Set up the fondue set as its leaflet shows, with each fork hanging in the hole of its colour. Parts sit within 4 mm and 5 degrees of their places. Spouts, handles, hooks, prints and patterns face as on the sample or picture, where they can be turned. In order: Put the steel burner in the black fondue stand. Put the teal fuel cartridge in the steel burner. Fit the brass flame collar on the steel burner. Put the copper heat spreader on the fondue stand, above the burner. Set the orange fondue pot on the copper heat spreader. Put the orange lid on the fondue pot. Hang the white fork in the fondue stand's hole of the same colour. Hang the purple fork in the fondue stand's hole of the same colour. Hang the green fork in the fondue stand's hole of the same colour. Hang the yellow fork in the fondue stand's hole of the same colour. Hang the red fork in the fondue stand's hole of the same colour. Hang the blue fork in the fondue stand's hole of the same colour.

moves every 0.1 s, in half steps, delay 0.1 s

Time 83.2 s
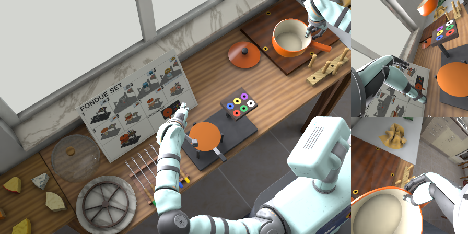C564 R612825484464593501593535512000t512534603i520543604m504545605e663779433 L490834398503598520485521403081t513510603i518411604m503410605e486788294

R432496427498512502500i496489494 L448498411500472500500
R433496429498512502500 L450498412498472500500
R435496429498512502500 L451496414498472500500
R435496429498512502500t505526486 L453496418498474500500
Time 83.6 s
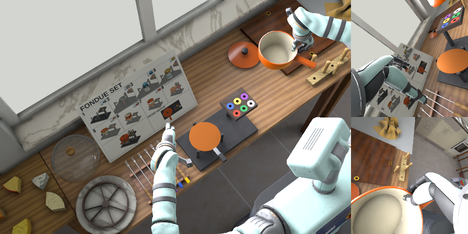C564 R597825469465593505594535504000t511533604i515544603m504545605e657777433 L479834379499598521506521402081t513510603i518411604m503410605e486796273

R435496429498512502500 L464498435498480500500
R435496429499512504500 L477498457498486500500
R437496429499512504500 L491496479
R437498431498512502500
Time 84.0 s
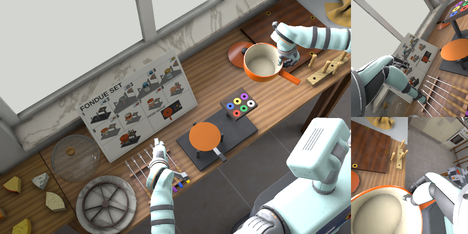C564 R583825453465593508593536495000t511533604i514544603m504545605e647776434 L473834369497598520516520403081t513510603i518411604m503410605e488803265

R435498431498514502500
R435496431498514502500
R435496429498512502500
R435496429499512504500
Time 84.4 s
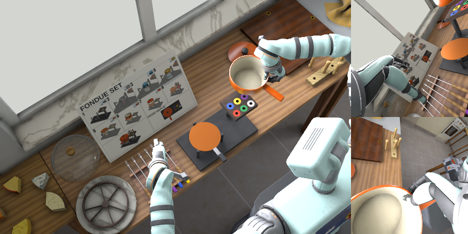C564 R568826437467594511593535486000t511533604i515544603m504545605e632776432 L473834369497598520516520403081t513510603i518411604m503410605e488803265

R437496429499512504500
R437496431501512504500
R435496431500512502500m500486492
R435496429498512502500
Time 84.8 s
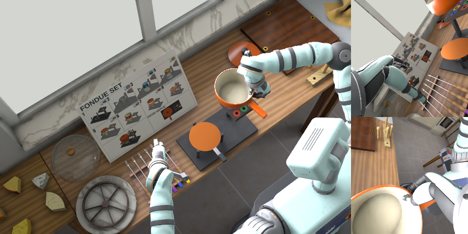C564 R553826422468594515591535477000t511533604i515544603m504545605e617777428 L473834369497598520516520403081t513510603i518411604m503410605e487803265

R435498429499512504500
R437504431499512504500
R437514433501512504500
R440524436501512504500
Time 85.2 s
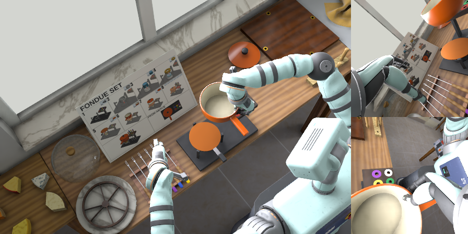C564 R539829407469593518588535469000t511533604i515544603m504544605e601780420 L473834369497598520516520403081t513510603i518411604m503410605e487803265

R447540443499510504500
R454558452499508504500
R466568465501506504500
R480572477500504502500
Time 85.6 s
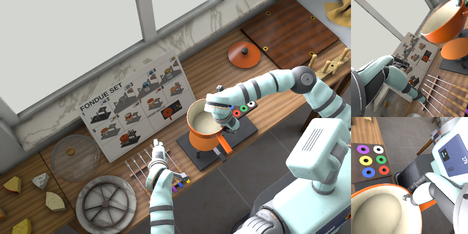C564 R528841396470593520586535463000t511533604i515544603m504544605e589790414 L473834369497598520516520403081t513510603i518411604m503410605e487803265

R492560487t506527486
R499542496
R504520499
hold
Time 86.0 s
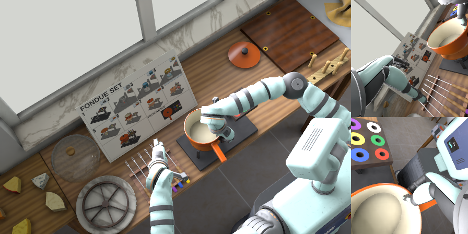C564 R527852395470593519586535462000t511533604i515544603m504544605e587797415 L473834369497598520516520403081t513510603i518411604m503410605e487803265

R504494497
hold
hold
R506496501501496504500
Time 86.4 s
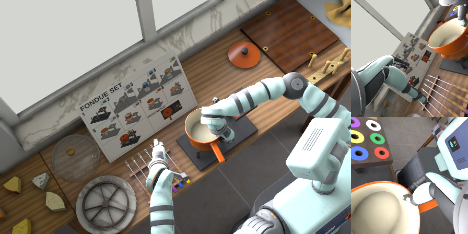C564 R527852394470593519586535462000t512533604i514544603m504544604e587797415 L473834369497598520516520403081t513510603i518411604m503410605e487803265

R509498505499490504500
R513502508496482503500
R518504511496476503500
R516502510499480504500
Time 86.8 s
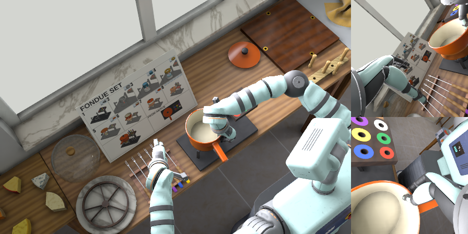C564 R528854396467593513589536473000t512533604i514544603m504544605e589797418 L473834369497598520516520403081t513510603i518411604m503410605e487803265

R511500504499486504500
R506498501
hold
Ri502488495m501486491
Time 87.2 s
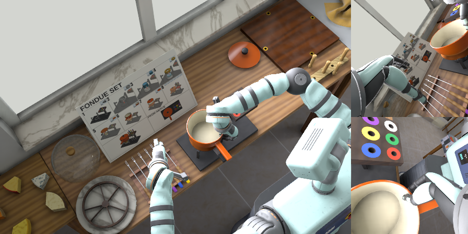C564 R529855397465593510591536478000t512533604i514544603m504544604e590797419 L473834369497598520516520403081t513510603i518411604m503410605e487803265

hold
hold
hold
R504494499m502488493
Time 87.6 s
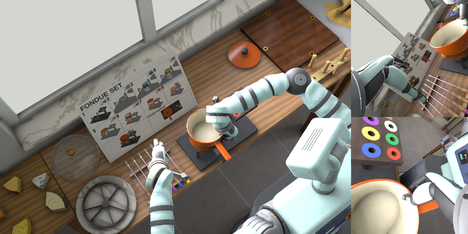C564 R529855397465593510591536478000t513533604i516545604m503543604e590797419 L473834369497598520516520403081t513510603i518411604m503410605e487803265

R506494501
hold
Rt503526486m503491495
hold
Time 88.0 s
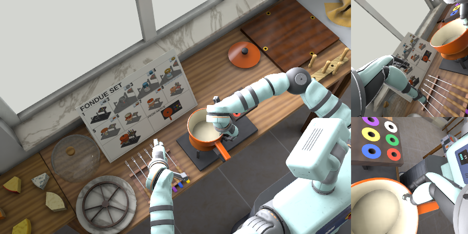C564 R530855397465593510590536478000t513534604i516545604m501542604e590797420 L473834369497598520516520403081t513510603i518411604m503410605e487803265

hold
R504496497502496502500
R502496498502490502500
R502496500502486502500
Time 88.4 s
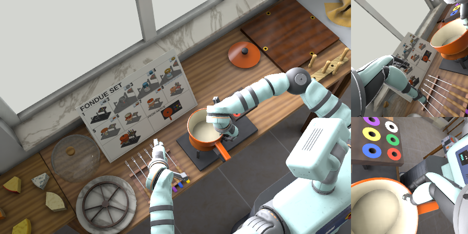C564 R529855397465593509591536481000t512534604i516545604m501542604e590796419 L473834369497598520516520403081t513510603i518411604m503410605e487803265

R502500500504486501500
R502506498502490502500
R504512497
R504514499
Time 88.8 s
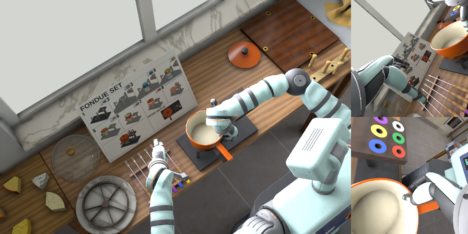C564 R529857397464593508592536488000t512534604i516545604m501542604e589797419 L473834368497598520516520403081t513510603i518411604m503410605e487803265

R504510499
R504504499
hold
hold
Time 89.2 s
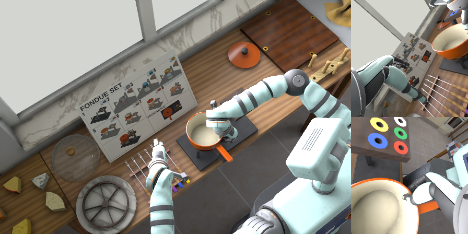C564 R529859397464593508592537488000t512534604i516545604m501542604e589798419 L473834369497598520516520403081t513510603i518411604m503410605e487803265

hold
R504498499500500500500t501520491i501489496m502493496
Rt500507498i501497499m501498499
Rt500499500i500501500m500501500
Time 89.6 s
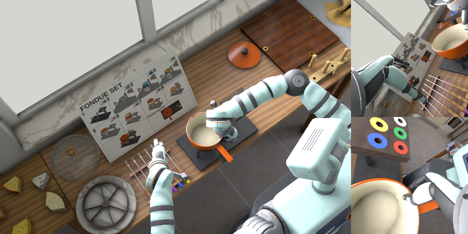C564 R529859397465593508593536488000t512533604i516545604m501542604e589798419 L473834369497598520516520403081t513510603i518411604m503410605e487803265

R502498500i499502500m500502500
Rt500499499i499502500m499502500
Rt500499499i499503500m499503500
Rt500495500i500507500m499507500
Rt501490501i501511501m500512501
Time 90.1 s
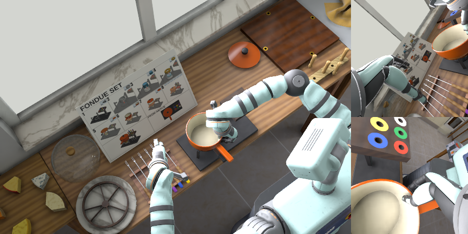C564 R529860397464593508592536488004t512530603i515548604m501545604e589798419 L473834369497598520516520403081t513510603i518411604m503410605e487803265

Rt501492501i502508501m501511501
hold
Rt500498500m502503501
hold
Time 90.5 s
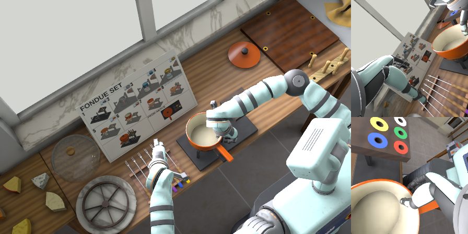C564 R529860397464593508592536488023t513522604i517557605m502557605e589798419 L473834369497598520516520403081t513510603i518411604m503410605e487803265

hold
Rm501500500
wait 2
R504498497502506500500
R502496498502514500500
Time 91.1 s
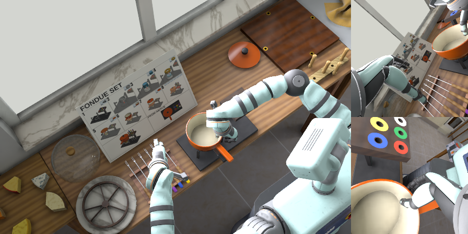C564 R529860397465593509592536487024t513521604i517557605m503557605e589799419 L473834369497598520516520403081t513510603i518411604m503410605e487803265

R499496496502524498500
R499496494502530498500
R501496496502524500500
R502496498502516500500
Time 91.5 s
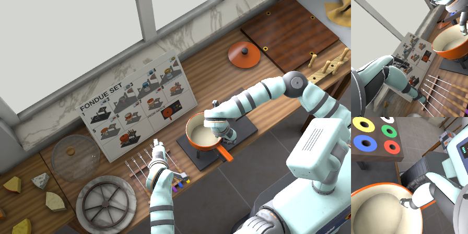C564 R529859396468593517589535470024t513521604i517557605m503557605e588800418 L473834369497598520516520403081t513510603i518411604m503410605e487803265

R502496498500510500500
hold
R504498499
hold
Rt500503500i501498500m500497500
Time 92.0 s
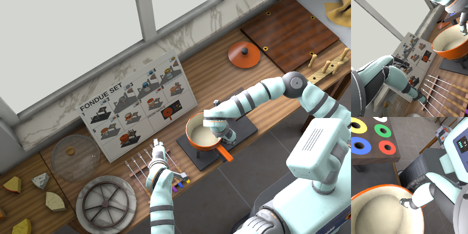C564 R529860396469593518587535466023t513521604i517557605m503557605e588800418 L473834369497598520516520403081t513510603i518411604m503410605e487803265

Rt500505500i501495500m500495500
Rm500495500
Rt500504500i500495500m500495500
Rt500504500i500495500m500495500
Rt500504500i500495500m500495500
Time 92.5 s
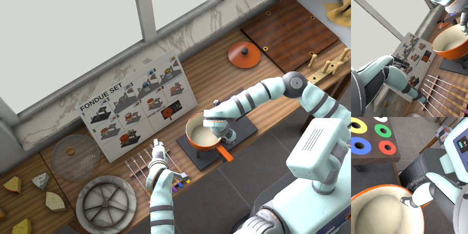C564 R529859396469593518587535466012t513527604i518552605m503551605e588800418 L473834369497598520516520403081t513510603i518411604m503410605e487803265

Rt500504500i500495500m500495500
Rt500504500i500495500m500495500
Rt500504500i500495500m500494500
Rt500504500i499500500
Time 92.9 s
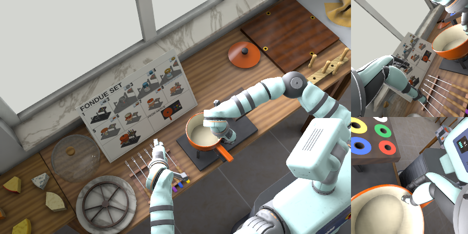C564 R529859396469593518587535467002t513531605i518546606m503545606e588800418 L473834369497598520516520403081t513510603i518411604m503410605e487803265

Rt500506498i499496498m500498498
Rt502518493i499489495m500495496
Rt503527486i499482491m501491494
Rt504528485i498481490m501490494
Ri498481490m501489494
hold
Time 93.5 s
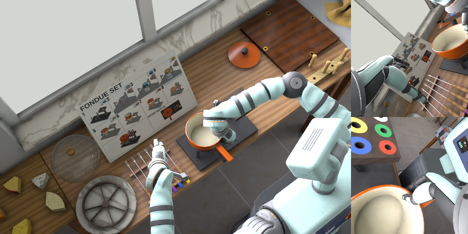C564 R529860396469594518587535466000t513534604i518544605m504544605e587800418 L473834369497598520516520403081t513510603i518411604m503410605e487803265

Rt503527485
Ri498482491
hold
hold
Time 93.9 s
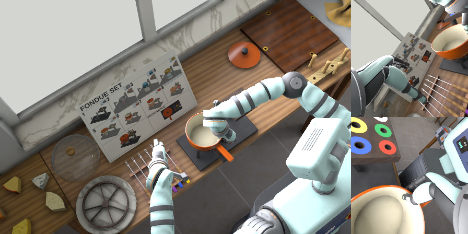C564 R529860396470594518588535466000t513533604i518544605m505544605e587800418 L473834369497598520516520403081t513510603i518411604m503410605e487803265

R504492499
R504486499
R504484499
R504484499
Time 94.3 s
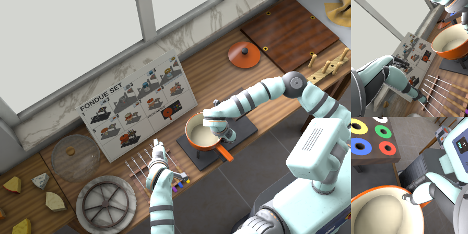C564 R529859396470594518588535466000t513533604i518544605m505544605e588799418 L473834369497598520516520403081t513510603i518411604m503410605e487803265

hold
hold
R504492497
hold
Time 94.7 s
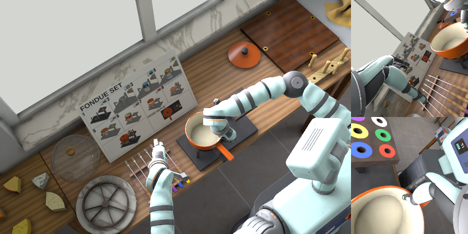C564 R529857396470594518588535466000t513533604i518544605m505544605e588799417 L473834369497598520516520403081t513510603i518411604m503410605e487803265

R504494499501500504500
R504496499499504504500
R504498497498508502500
R504500497496510501500
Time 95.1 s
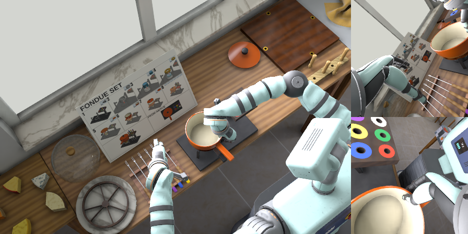C564 R529857396469594518587535464000t513533604i518544605m505545605e588799418 L473834369497598520516520403081t513510603i518411604m503410605e487803265

R504502497494510501500
R504504497496508503500
R504504499
hold
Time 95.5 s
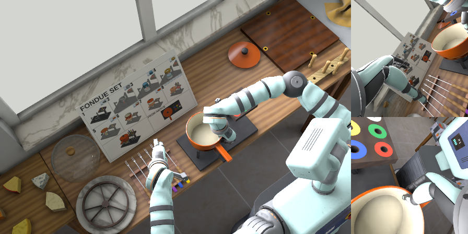C564 R529859396471594517584534458000t513533604i518544605m505544605e588802419 L473834369497598520516520403081t513510603i518411604m503410605e487803265

hold
hold
R502498498500500500500t502515494i499491496m499494497
Rt500501500i500499500m500499500
R504496499t500499500i500501500m500501500
